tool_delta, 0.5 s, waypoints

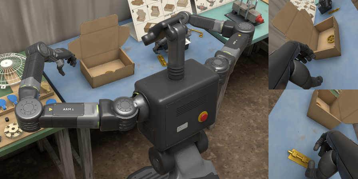R 189 1160 1481, 0 100 0, -95 0 -30, 15, tips 17 25 106, 17 66 108, 6 44 74, -10 40 66, -21 39 60. L -267 1057 1220, 10 98 15, -58 18 -80, 50, tips 15 -14 124, 21 -79 125, 4 -80 126, -12 -79 122, -27 -82 109. Base. Camera 1211, 2 69 72, 100 -3 0

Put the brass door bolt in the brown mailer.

R499495502500500500498t500502500i500499500m500500500r500500500l500500500 L500501500500500500501t500500500i500500501m500500500r500500500l500500500 B500500500
